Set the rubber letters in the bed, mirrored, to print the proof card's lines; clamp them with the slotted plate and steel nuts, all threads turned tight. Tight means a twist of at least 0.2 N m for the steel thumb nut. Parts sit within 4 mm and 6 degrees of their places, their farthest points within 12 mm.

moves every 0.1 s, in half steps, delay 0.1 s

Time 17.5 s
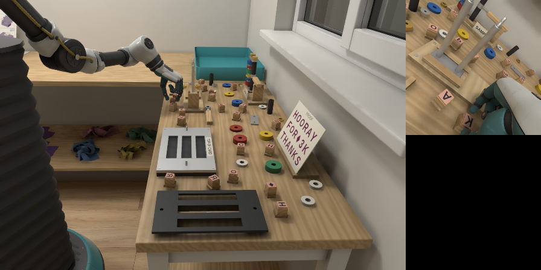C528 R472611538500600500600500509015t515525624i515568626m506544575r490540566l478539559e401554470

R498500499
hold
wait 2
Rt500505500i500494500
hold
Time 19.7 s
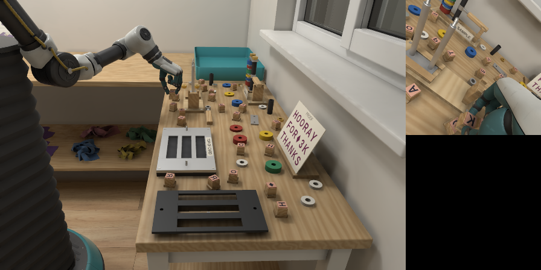C528 R474599521502600501600498508008t515530624i515562625m506544564r491541557l479540552e400561458

R506496379499502496500
R507496377499502496500
R506496379499502496500r500502499l500501500
R506498379500502494500
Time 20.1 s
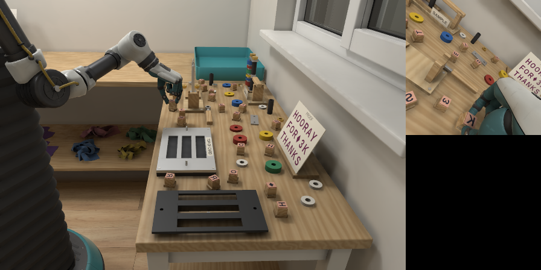C528 R476599496506600501600494507008t515530624i515562625m506545563r490542556l478541551e401567433

R509498378500502494500
R509498378499502496500
R508498381499502496500
R507498390499502496500
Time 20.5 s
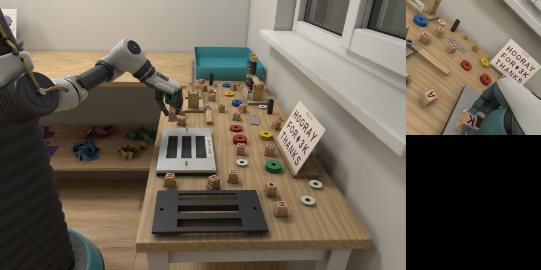C528 R478599471510600501599490506008t515530624i515562625m506545563r490543556l478542551e408561403

R504500414
R502506444501502498500
R500508473
hold
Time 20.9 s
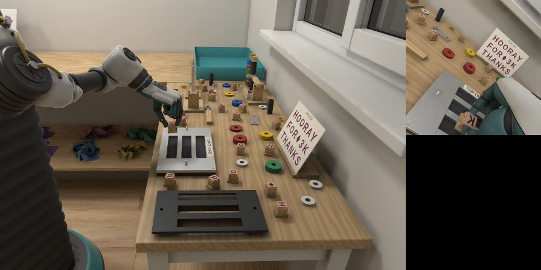C528 R479600455512599501599488504008t515530624i515562625m506545563r490543556l478542551e418544380

R499498502498500499500
hold
hold
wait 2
R499498504
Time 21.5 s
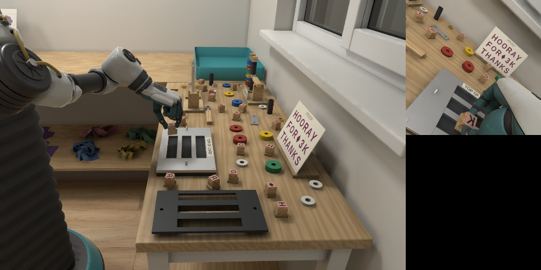C528 R479600454512599501599488504008t515530624i515562625m506545563r490543556l478542551e418543379

R500500506
hold
hold
hold
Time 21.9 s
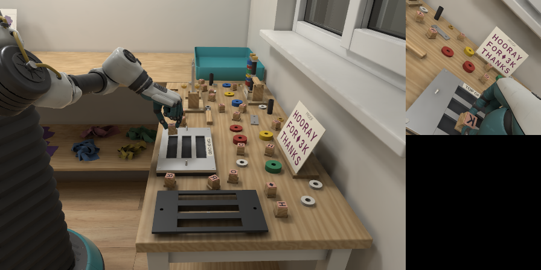C528 R479601455512599501599488504008t515530624i515562625m506545563r490543556l478542551e418544379

R500510500
R501522498
R500528500
R499524502
R499518502
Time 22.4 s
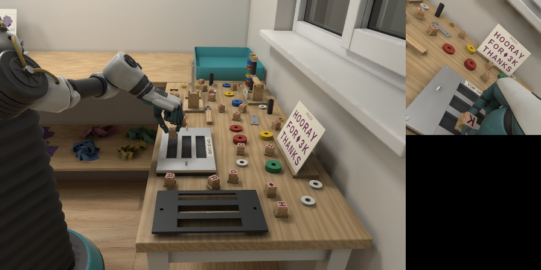C528 R480604454512599501599488505008t515530624i515562625m506545563r490543556l478542551e415547381

R499512502
R495506503
R493502502
R498504501500500508500
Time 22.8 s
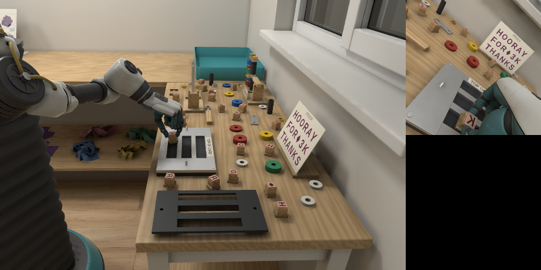C528 R480608455512599501599488505008t515530624i515562625m506545563r490543556l478542551e412549382

R504504501500500515500
R508504502499500516500
R506504502497500516500
R503502503
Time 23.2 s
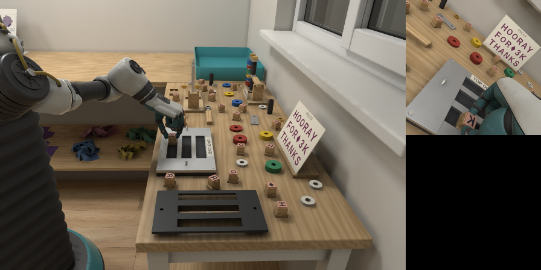C528 R480609454504600501600496504008t515530624i515562625m506545563r490543556l478542551e416547382

R499500502499500504500
R499500502
hold
hold
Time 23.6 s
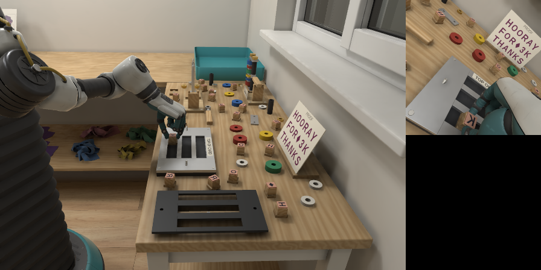C528 R480609455500600500600500505008t515530624i515562625m506545563r490543556l478542551e418546383

Rt500507498i501493498
Rt500501500i500500501
Rt500498500i500502500
Rt500496500i500504500
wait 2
Ri500502500m500498503r500498504l501498503
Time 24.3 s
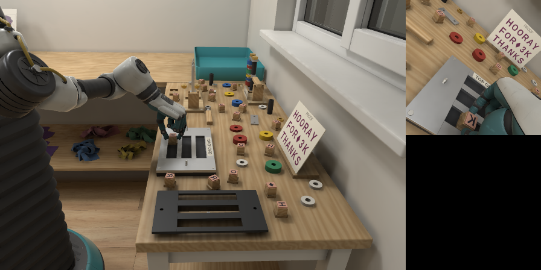C528 R480610454500600500600500505014t515526624i515566625m506545563r490543556l478542551e418547383

Rm500498507l500499503
R498488501m500499509r500498507l500499504
R499470502m500500507r500500504l500499502
R498460522496492499500m500501504r500500504l501498504
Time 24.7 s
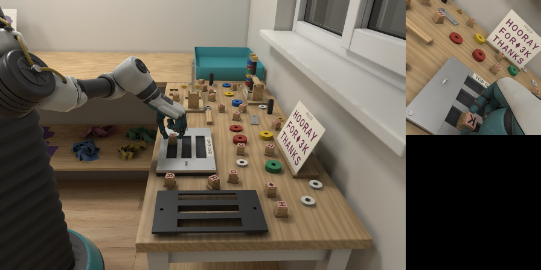C528 R480609455500600500600500505015t515526624i515568625m506543569r490541560l478541554e418546382

R493462558490476499500m500500502r500500502l501499504
R490474593486462498500m500500502r500500502
R487484615480454496500r500500502
R486494625479450494500l500500501
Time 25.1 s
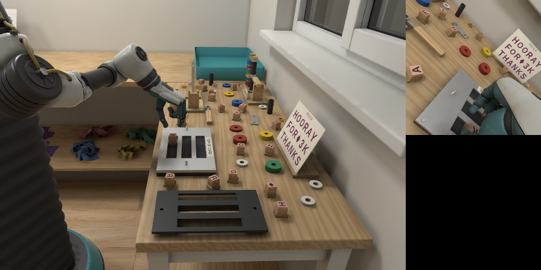C528 R479602464501600494598500519015t515526624i515568626m507543573r490541564l479539559e417551390

R485496629479446492500r500499501
R486498625481446488500
R485498623483448487500
R484498620483448487500
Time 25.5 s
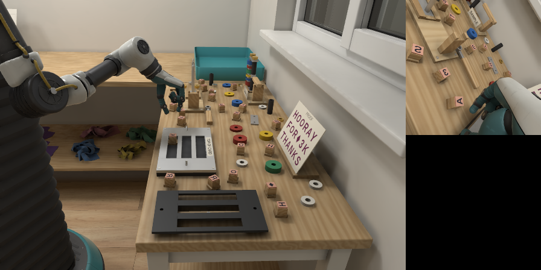C528 R477602489511598482585500553015t515526624i515568625m507543574r490540566l479539559e407565419

R484498620486448485500
R483498614488450484500
R485500602490454485500
R487502580491464487500
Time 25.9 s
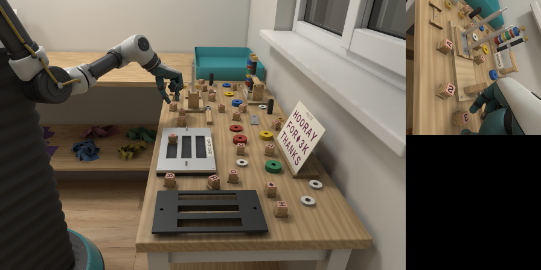C528 R474602514528594479561500579015t515526624i515568625m507543574r490540566l479539560e400566441

R492508550496478491500
R495508524499488496500
R498504506
hold
